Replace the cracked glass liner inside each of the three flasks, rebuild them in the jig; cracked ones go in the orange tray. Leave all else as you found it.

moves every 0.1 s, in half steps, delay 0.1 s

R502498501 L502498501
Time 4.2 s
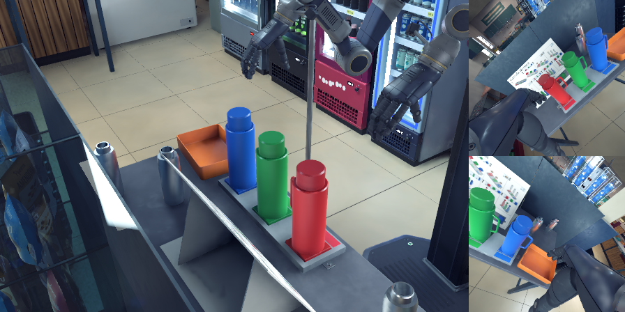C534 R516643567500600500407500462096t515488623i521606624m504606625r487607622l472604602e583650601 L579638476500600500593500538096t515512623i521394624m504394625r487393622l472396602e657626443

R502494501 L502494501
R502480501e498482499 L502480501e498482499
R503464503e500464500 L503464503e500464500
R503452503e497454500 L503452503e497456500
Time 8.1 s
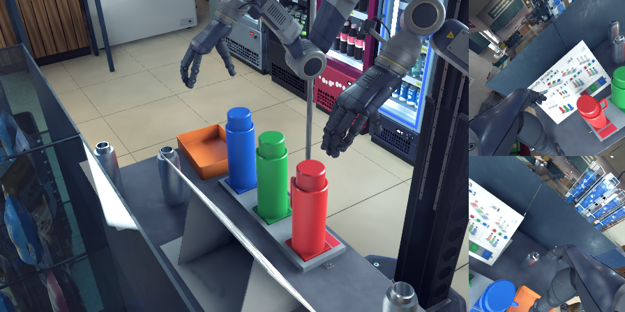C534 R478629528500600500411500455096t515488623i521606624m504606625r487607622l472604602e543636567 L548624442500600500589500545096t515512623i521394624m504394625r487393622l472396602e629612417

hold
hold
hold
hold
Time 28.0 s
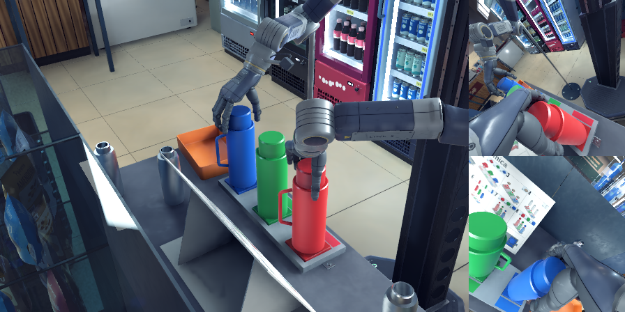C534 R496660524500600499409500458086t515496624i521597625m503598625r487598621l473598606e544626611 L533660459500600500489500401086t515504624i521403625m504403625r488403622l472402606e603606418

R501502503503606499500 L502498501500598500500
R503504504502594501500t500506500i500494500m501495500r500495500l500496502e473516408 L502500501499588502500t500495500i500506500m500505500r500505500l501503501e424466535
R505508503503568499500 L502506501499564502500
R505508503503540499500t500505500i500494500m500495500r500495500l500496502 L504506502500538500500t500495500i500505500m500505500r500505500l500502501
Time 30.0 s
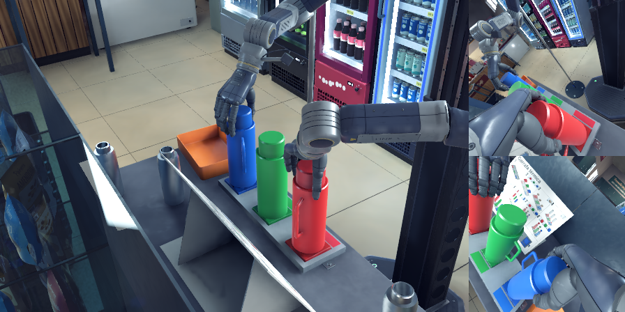C534 R496661525500600501445500416069t515507625i521591625m504590625r487584621l473585609e540618618 L533661460500600500517500401069t515496625i521412625m504412625r487418622l472417609e606608418

R502502501500416500500 L503500499498410499500e576522500
R500500500500414500500e457476474 L504502497498410499500
R501502498500412500500 L504502497500410500500
R503502499500410500500 L504502500500408500500
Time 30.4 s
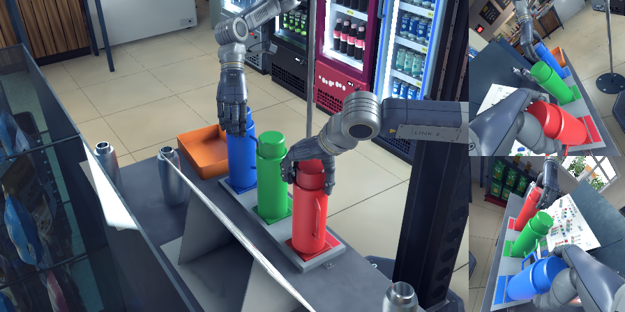C534 R495661525499600500506500400068t515507624i521590625m504590625r487584621l473585609e531606618 L533661460500600500576500435069t515496625i521412625m504412625r487418622l472417609e623614417

R503500499501408498500 L504504500499404497500
R504502497501404498500e440474423 L504502500499400497500
R504502497500402500500 L503502499499396497500
R505500498500400500500 L504502500499394497500
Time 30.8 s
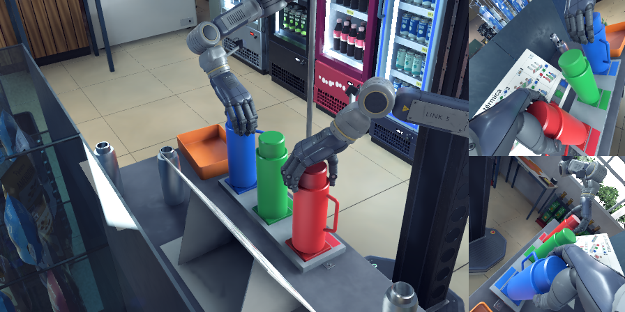C534 R495661525499600500570500428068t515506625i521590625m504590625r487583621l473585609e520603605 L532661460499600500600501503069t515496625i521412625m504412625r487418622l472417609e630624426

R505500498501400498500e455468403 L504502500499394497500
R505502498503400499500 L504502500499396497500
R505502498502408501500 L506502501499404497500
R505500498500422500500e484478429 L508502502499420497500e427502530
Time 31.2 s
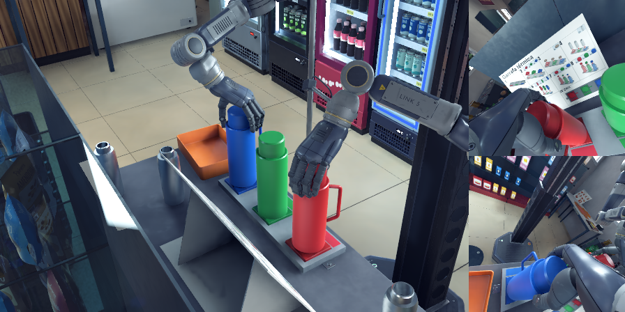C534 R495660525499600500600501494068t515506625i521590625m504590625r487583621l473585609e510596586 L532661459499600501568500573069t515496625i521412625m504413625r487418622l472417609e619637443

R505500498501444498500t500513500i499492500m500496500 L507502504499444497500t501487500i499508500m500504500r500502500e444494514
R505502498503470499500t499500500i499500500m500500501 L505502503499470497500t499500500i500501500m500501500r500499500
R505502498502486501500t500499500i500502500m500502500r500502500l500502500 Lt500501500i500499500m500498500r500498500l500498500
Rt499498500i500503500m500503500r500503500 L504502500501498498500t499502500i500497500m500497500r500497500l500497500
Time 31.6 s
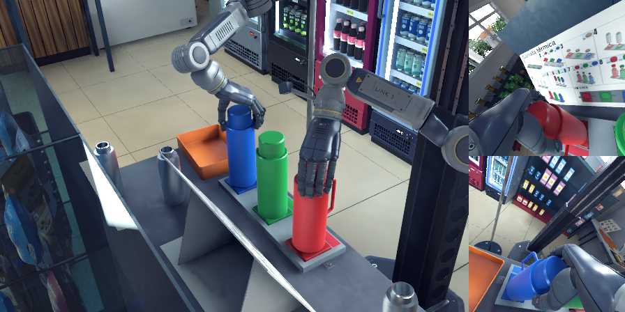C534 R495661525500600500596500528071t516504624i521590625m504590626r487583621l473585609e508593577 L532661460499600500538500592072t516498625i522412625m504412625r487418622l472417609e607637448

Rt499498500i501504500m500504499r500505500l501502500 Lt500503500i500496500m500496500r500496500
R505498498t499493500i500507500m500507500r500511500l501506499 L503502499500500500500t499506500i500491500m500492500r500489500l501493499
Rt499493500i500504500m500505500r500512500l500508498 Li499492500r500487500l501490497
Rl500507498 Lt500502500i499495500
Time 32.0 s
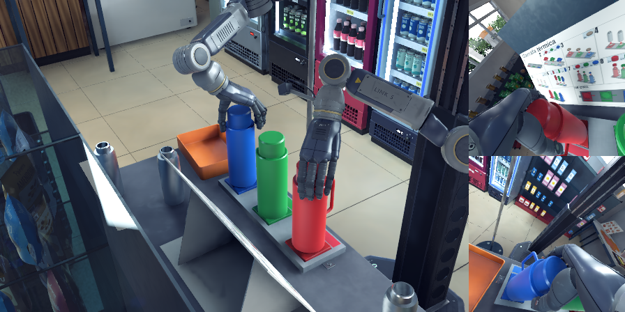C534 R495661524500600500595500530083t515498624i521597625m504596625r487592622l473591608e508593576 L533661459500600500538500593084t515503625i522404625m504405626r487409622l472410608e607637448

Rt500499500l499505498 Li499500500
Li500502500
R502496501500508500500 L502496501500508500500
R502490501500524500500 L504490502500522500500
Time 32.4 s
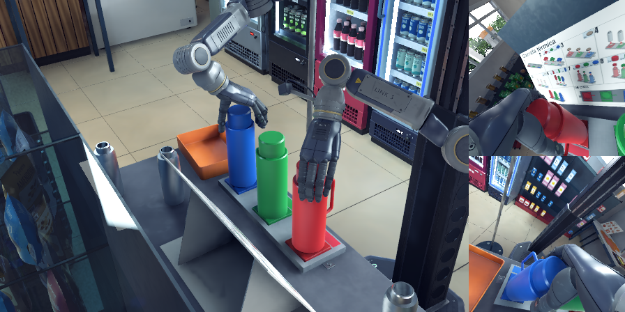C534 R495661524500600500596500529086t515496624i521597625m504597625r487598622l472597606e508593576 L533661459500600500539500592086t515504625i521402625m504403625r487402622l473404606e607637448

R502490501500550500500 L504490502500548500500
R504494502500578500500e512518560 L503494499500576500500e565498470
R504496502498596499500 L504496500500592500500
R504498502498604499500e533530590 L504498500500598500500e570478450
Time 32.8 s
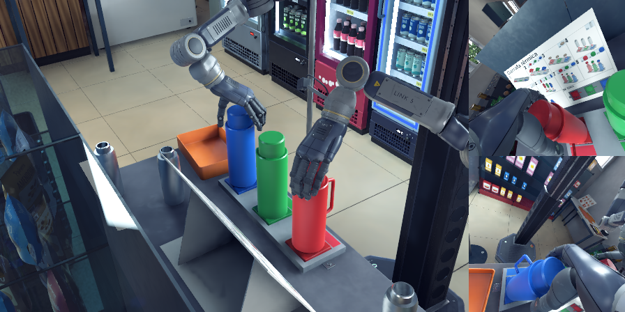C534 R495659524500600500599500483086t515496624i521597625m504597625r487598622l472598606e510595584 L533660459501600500574500567086t515504625i521403625m504403625r487402622l473404606e616637444

R504500502500604500500 L502500501502598501500
R502498501500604500500e550528588 L502498501502598501500e540444426
R503498499500604500500 L503498499502598501500
R503500499500604500500e559522574 L504500497502598501500
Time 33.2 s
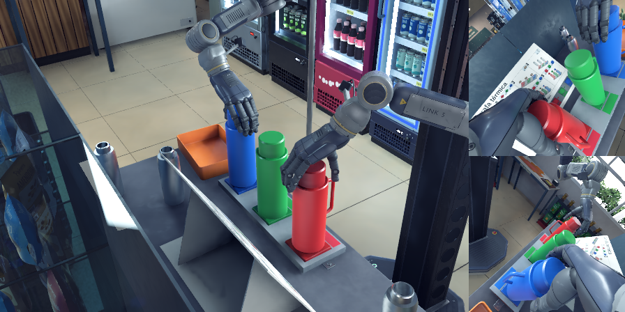C534 R495659525500600500556500417086t515496624i521597625m504597625r487598622l472598606e519602605 L533660460501600499600499497086t515504625i521403625m504403625r487402622l473404606e628629431

R503500499500600500500 L502498496502594501500
R504498502498592499500e555530541 L498496499502586501500
R504498502498588499500e551540523 L498496499502582501500
R502500501500586500500 L500498500502582501500
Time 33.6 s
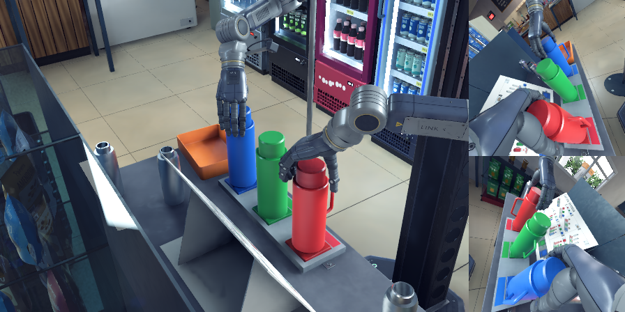C534 R496659525500600500486500401086t515496624i521597625m504597625r487598622l472598606e532607618 L533660459501600500575499434086t515504625i521403625m504403625r487402622l473404606e626614418

R503500499500586500500 L500498500500582500500
R501500498500592500500 L501498503500588500500
R500498500502600501500 L502498501500594500500
R499498502502604501500 L502500501501596503500
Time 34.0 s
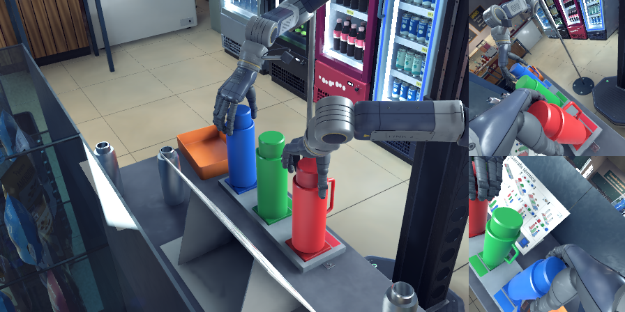C534 R496659524501600500427500432086t515496624i521597625m504597625r487598622l472598606e540618617 L533660459501600500519500402086t515504625i521403625m504403625r487402622l473404606e611609416

R499500502502604501500 L502500501501598503500e403462523
R501500503502604501500 L502498501500598500500
R503502504502604501500t500501500i500498500m500498500r500498500l500499501 L502498501498596499500t500499500i500503500m500501500r500501500l500505502
R505506503503586499500t500504500i500495500m500495500r500495500l500496502e475514416 L502504501500578500500t500496500i500506500m500505500r500505500l500514503e431472535
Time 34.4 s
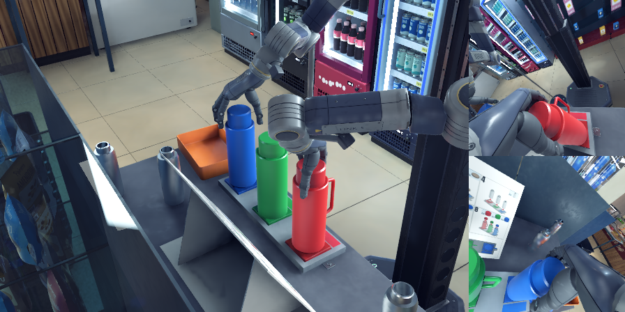C534 R495659524500600499400500505086t515496624i521597625m504597625r487598622l472598606e543632599 L533659459500600500448500415086t515504625i521403625m504403625r487402622l473404606e591601421

R505510503503556499500t500504500i500495500m500495500r500495500 L502506501500554500500t500496500i500506500
R504508502502530501500t500504500i500495500m500495500r500495500 L504506502499530502500t500496500i500506500m500505500r500505500l500509501
Rt500504500i499500500m500495500r500495500l500496501 Lt500496500i500506500m500505500r500505500l500506500
Rt500504500i500501500m500495500r500495500l500496502 Lt500496500i500506500m500505500r500505500l500506500
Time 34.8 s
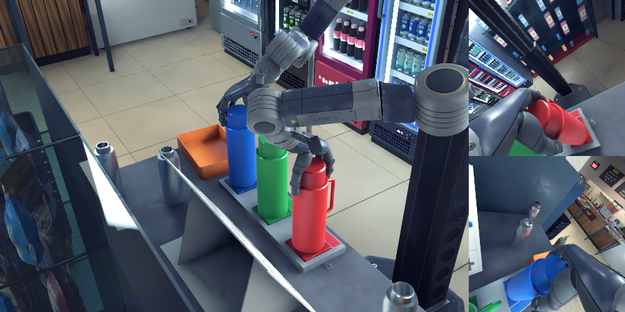C534 R495660524499600500409500541076t515501625i521592625m504592625r487592621l472594608e540634586 L533661459500600500421500439075t515499625i521410625m504408625r487408622l473418609e581597427

Rt500504500m500495500r500495500l500496501 Lt500501500i500501500m500505500r500505500l500506500
Rt500504500m500501500r500495500l500493501 Lm500505500r500505500l500506500
Rt500501500m500501500r500495500 Lm500505500r500505500l500506500
Rt500506500i500496500m500497500r500499500l501500500 Lt500493501i500505501m500501500r500504500l500491500
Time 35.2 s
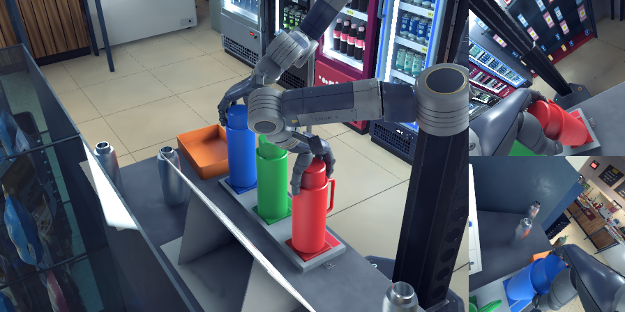C534 R496660525499600500409500541072t515504625i521593625m504591625r487586621l472586609e540634586 L533661460500600500421500439073t515500624i521411625m504413625r487414622l473426609e581598427

R501500498t501515500i500490501m500493500l500503500 Lt500482500i500510500m500503499r500503500
Rt501524498i499485500m500490499 Lt501473499i500514500m500505499
Li499514499m500507499
Rt502525498i500486500m500490499r500499500l500498500 Li499515499m500509499r500501500
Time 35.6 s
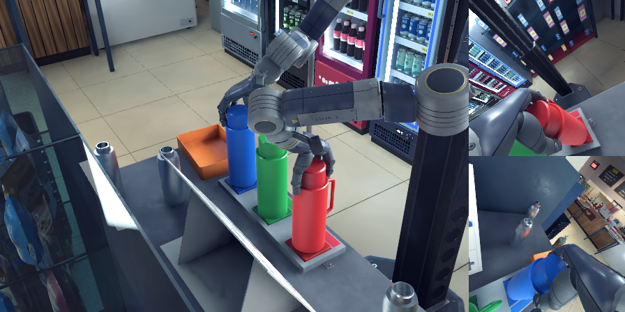C534 R495661524499600500409500541068t514507625i521591625m504589625r487585621l472588609e540634585 L533661459500600500421500438069t515497625i522412625m504413625r487418622l473416609e581598427

Ri500486500m501490499r500498500 Ll500501500
R502500501500494500500
R502500501500472500500
R502500501500448500500e513496549 L502498501500494500500
R502500501500424500500 L502498501500472500500
